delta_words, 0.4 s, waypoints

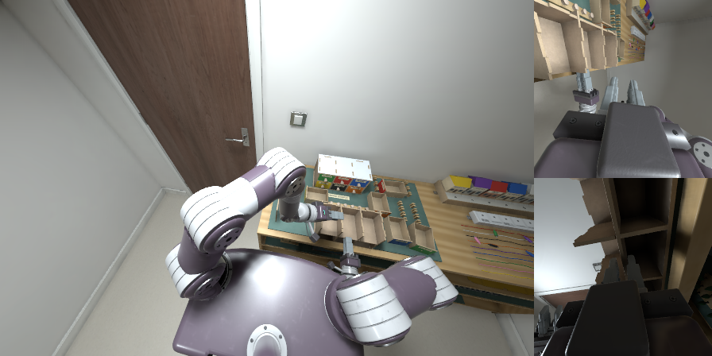R 390 879 267, 20 0 98, 0 100 0, 18. L 279 660 295, 91 40 9, 41 -87 -27, 21. Base. Camera 965, 0 81 59, 100 0 0

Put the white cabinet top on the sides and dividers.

R right 19 up 52 near 25 cw 5 tipleft 2 L left 27 down 33 away 56 tipaway 6 ccw 11 tipleft 16 close 2 B500500500
